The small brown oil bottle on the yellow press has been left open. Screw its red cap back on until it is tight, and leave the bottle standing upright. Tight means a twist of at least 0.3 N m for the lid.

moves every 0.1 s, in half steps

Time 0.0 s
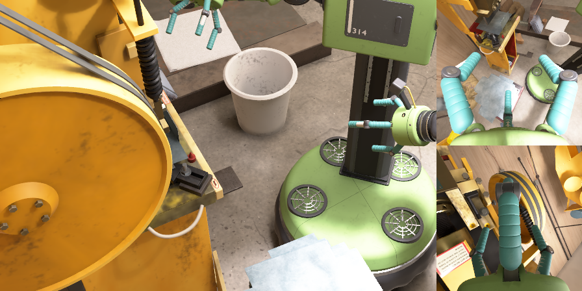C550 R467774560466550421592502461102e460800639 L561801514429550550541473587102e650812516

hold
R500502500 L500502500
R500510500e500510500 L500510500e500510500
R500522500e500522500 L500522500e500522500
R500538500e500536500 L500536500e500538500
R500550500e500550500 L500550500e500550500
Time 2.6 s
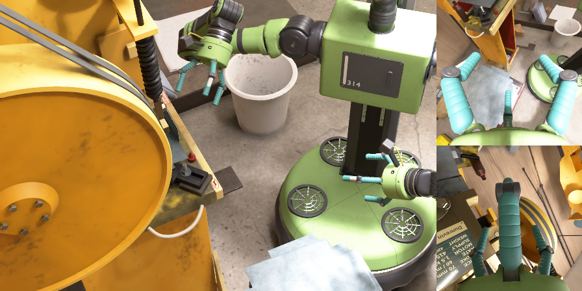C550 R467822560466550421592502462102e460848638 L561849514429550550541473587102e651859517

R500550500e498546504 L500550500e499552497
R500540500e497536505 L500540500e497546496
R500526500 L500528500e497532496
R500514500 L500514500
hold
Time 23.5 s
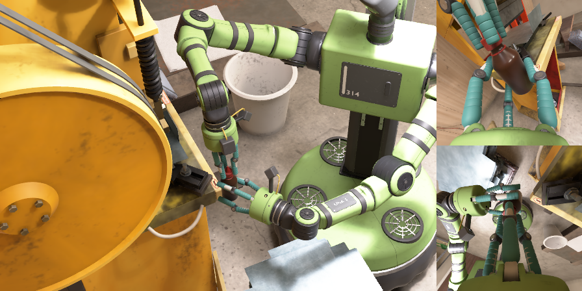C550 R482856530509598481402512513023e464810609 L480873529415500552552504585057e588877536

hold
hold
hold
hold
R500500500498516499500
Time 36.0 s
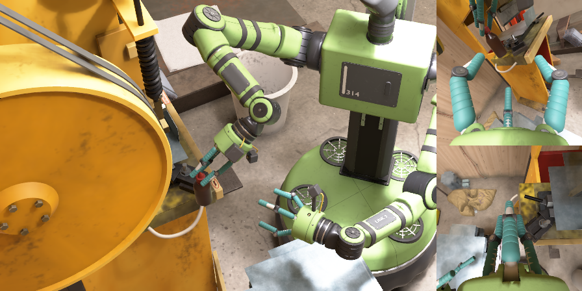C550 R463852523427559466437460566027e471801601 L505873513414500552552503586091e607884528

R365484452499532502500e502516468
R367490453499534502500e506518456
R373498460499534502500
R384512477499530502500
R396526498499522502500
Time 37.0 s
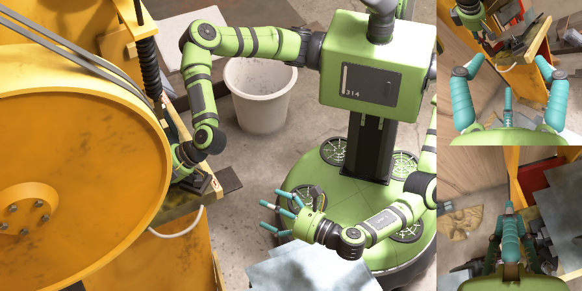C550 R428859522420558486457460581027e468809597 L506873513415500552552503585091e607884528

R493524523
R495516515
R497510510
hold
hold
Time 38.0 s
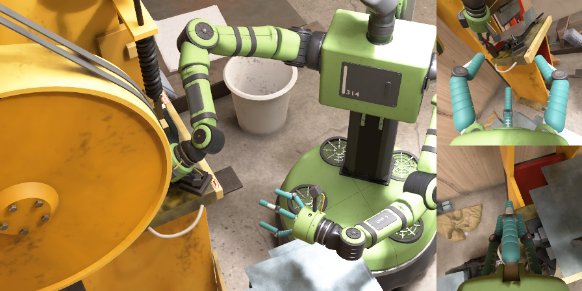C550 R427862525420559486457460581027e467810600 L506873513415500552552503585091e607884528

R500510500
R500508500
R502508501
R502508501
R502510501
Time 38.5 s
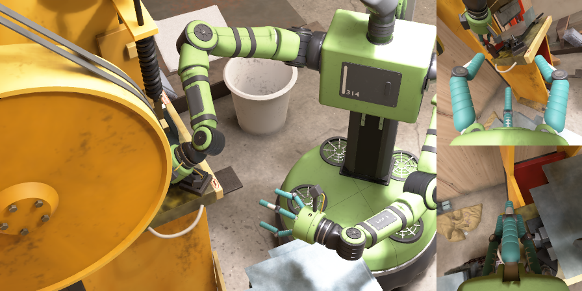C550 R427864525420558486457460581027e466812599 L506873513415500552552504585091e607884528

R500510500
R500500500
hold
hold
hold
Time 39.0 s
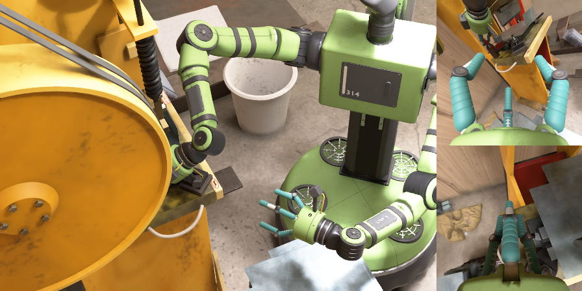C550 R427864525420558486457460581027e466811599 L506873513415500552552503585091e607884528

hold
hold
R500500500500500500524
hold
hold
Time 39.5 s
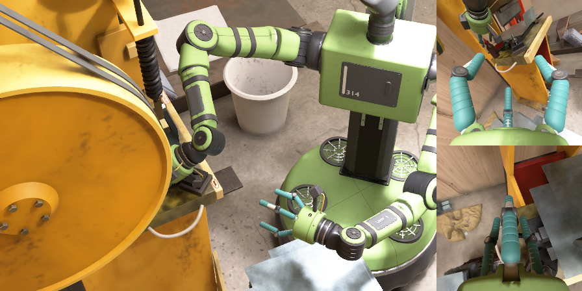C550 R427864525420558486457460581052e466811599 L506873513415500552552503585091e607884528

hold
hold
hold
R508494502
R529478505
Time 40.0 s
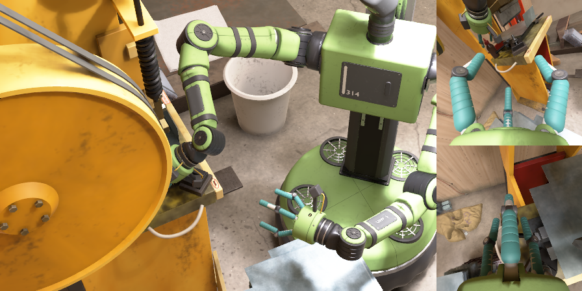C550 R427864525420558486457460581051e466811599 L506873513415500552552503585091e607884528

R556458508501500498500
R582438509500500496500
R600428509501500494500
R606424507503500490500e526456497
R605428504503500488500
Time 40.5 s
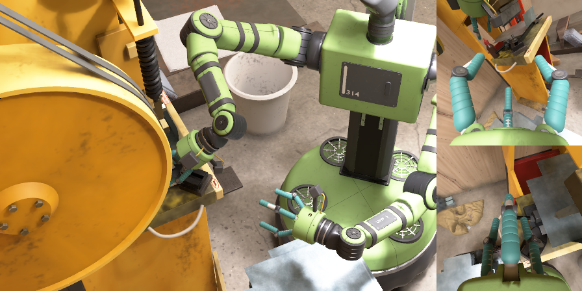C550 R443852526422561486455461581051e469805600 L506873513415500552552504585091e607884528

R595432502503500488500
R584442501503502490500
R569452500502502492500
R553464501501502494500
R531478500
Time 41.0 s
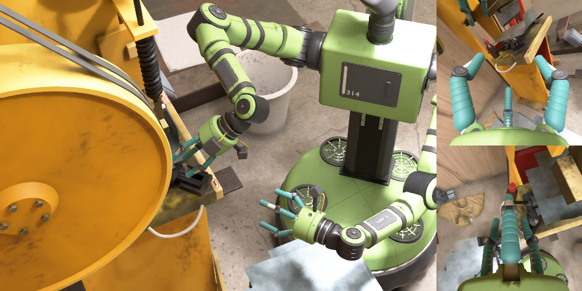C550 R457842526425565487454463580051e475798599 L506873513415500552552504585091e607884528

hold
R504496500501500498500
hold
hold
hold
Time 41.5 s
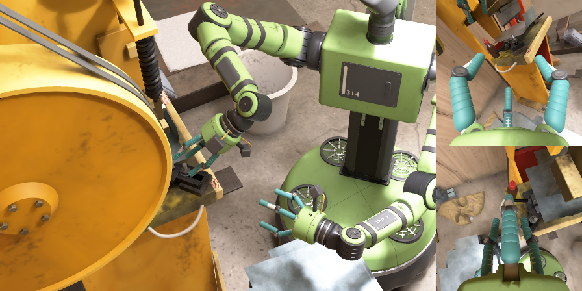C550 R459841526426566488453463580051e476797598 L506873513415500552552504585091e607884528

hold
hold
hold
hold
hold
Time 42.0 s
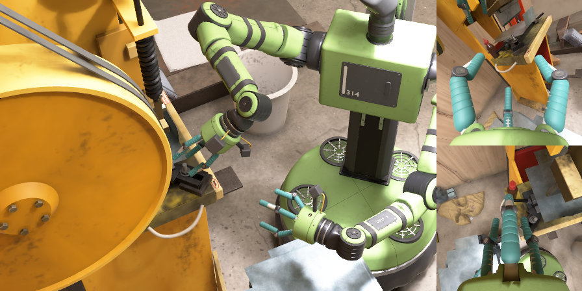C550 R459841526426566488453463580051e475797598 L506873513415500552552503585091e607884528

done
